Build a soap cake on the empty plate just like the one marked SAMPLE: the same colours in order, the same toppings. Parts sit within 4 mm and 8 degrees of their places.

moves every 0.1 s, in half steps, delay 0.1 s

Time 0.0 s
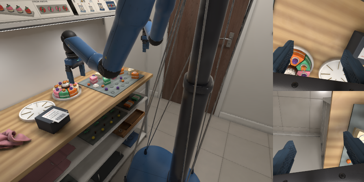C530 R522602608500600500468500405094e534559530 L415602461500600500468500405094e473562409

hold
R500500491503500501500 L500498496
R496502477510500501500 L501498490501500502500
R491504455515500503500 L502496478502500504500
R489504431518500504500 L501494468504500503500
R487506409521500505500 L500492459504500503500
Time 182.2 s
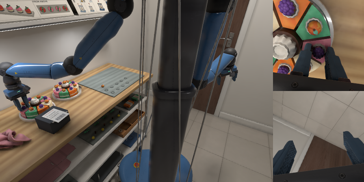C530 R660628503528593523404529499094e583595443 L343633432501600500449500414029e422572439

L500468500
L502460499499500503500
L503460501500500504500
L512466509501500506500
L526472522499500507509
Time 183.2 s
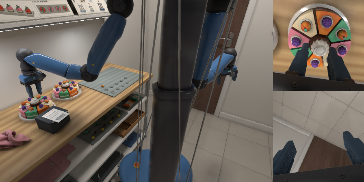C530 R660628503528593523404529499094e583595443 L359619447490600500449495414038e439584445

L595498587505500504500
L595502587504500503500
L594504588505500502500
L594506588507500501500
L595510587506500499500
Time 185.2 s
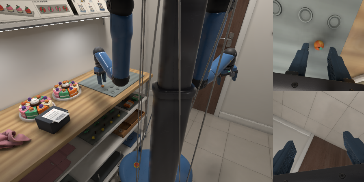C530 R660628503528593523404529499094e583595443 L437638519500600500449500414038e479595453

L501524497
L499528498
L500528500500500500479
L500520500
L500512500
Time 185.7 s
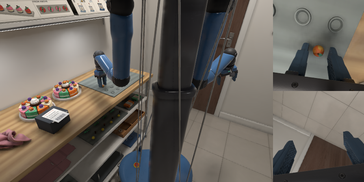C530 R660628503528593523404529499094e583595443 L437644518500600500449500414038e479596451

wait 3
L500500500
hold
L500500500500500500495
hold
hold
L500484500
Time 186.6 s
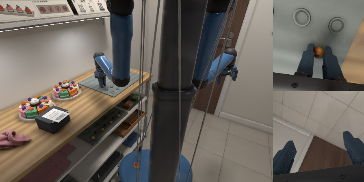C530 R660628503528593523404529499094e583595443 L437645518500600500449500414021e480596451

L497466499502500499500
L488452491506500503500
L476446477508500507500
L457444459509500509500
L438442445508500510500
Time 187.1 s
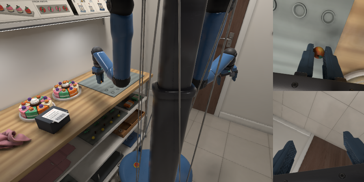C530 R660628503528593523404529499094e583595443 L433634515497600505449503414021e480596450

L420444432505500509500
L409450422503500510500
L403462418499500510500
L402470417496498509500
L402480417495498507500
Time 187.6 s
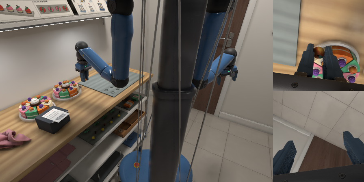C530 R660628503528593523404529499094e583595443 L409621495488599509449502414021e478596449

L402488417494500506500
L402494417494500501500
L402496417492498498500
L401500419493500495500
L400502418494500494500
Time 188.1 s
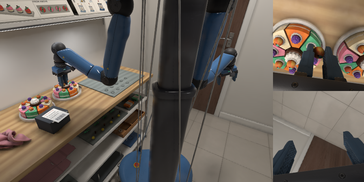C530 R660628503528593523404529499094e583595443 L383618472488599504450497414021e463593451

L402504417493500492500
L403504418495500491500
L412504427497500490500
L428504439498500492500
L448504455497500495500
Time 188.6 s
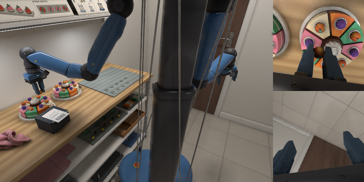C530 R660628503528593523404529499094e583595443 L358619450497600501449499414021e438584447

L467502473497500495500
L483500489
hold
L500500500
hold
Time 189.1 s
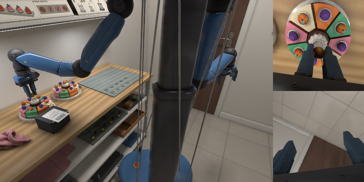C530 R660628503528593523404529499094e583595443 L352620445500600500449500414021e430578445

L500502500
L500510500
L500518500
L500522500
L500522500
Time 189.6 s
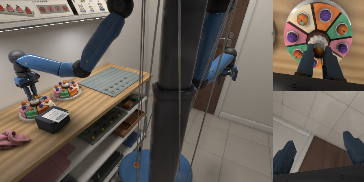C530 R660628503528593523404529499094e583595443 L352623445500600500449500414021e430578445

L500516500
L500508500500500500510
L500504500502500499508
hold
hold
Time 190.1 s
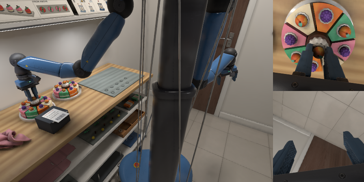C530 R660628503528593523404529499094e583595443 L352626445500600500449501414031e430579445

hold
hold
hold
hold
L502474499
L503452501499500503500
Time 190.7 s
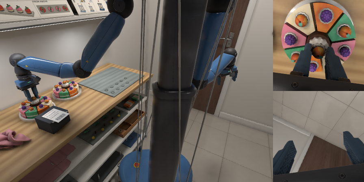C530 R660628503528593523404529499094e583595443 L352626445501600500449501414029e430579445

L512452500500500512500
L525462500499500519540
L547470499500500521540
L566478500501500518540
L581484499501500515540
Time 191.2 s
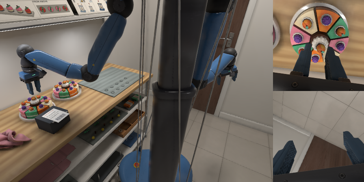C530 R660628503528593523404529499094e583595443 L359614445486599500450493414029e439584445

L589488500500500513540
L584492500500500509540
L572494499500500504535
L552496499
L534498500499500498500
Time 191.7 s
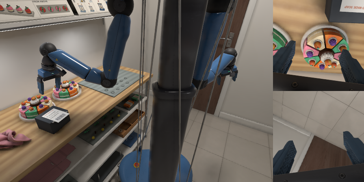C530 R660628503528593523404529499094e583595443 L381611445477597500451489414093e462593445

L516500500500500496500
hold
hold
hold
hold
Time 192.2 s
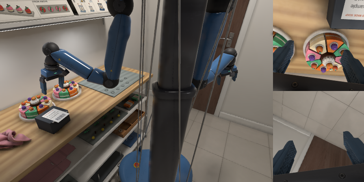C530 R660628503528593523404529499094e583595443 L384611445479598500450489414094e465594445

hold
hold
hold
hold
hold
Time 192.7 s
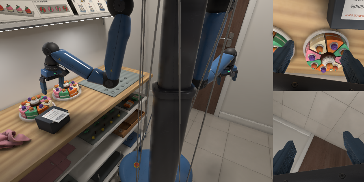C530 R660628503528593523404529499094e583595443 L384611445479598500450489414094e465594445

hold
hold
hold
hold
hold
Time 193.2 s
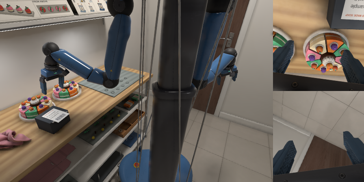C530 R660628503528593523404529499094e583595443 L384611445479598500450489414094e465594445

done
